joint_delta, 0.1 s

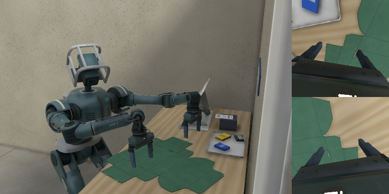R joints 94 20 -78 70 83 -99 45, 577 -102 111, 14 0 -99, 8 -100 1, 110. L joints 87 42 -65 71 78 -111 27, 555 318 108, 0 3 -100, 2 -100 -3, 110. Torso joints 245. Base. Camera 1428 -951 768, -67 69 -28, 72 70 -1

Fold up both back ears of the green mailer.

R499496508477518451513500 L502500500499500498500500 T498 B500500500
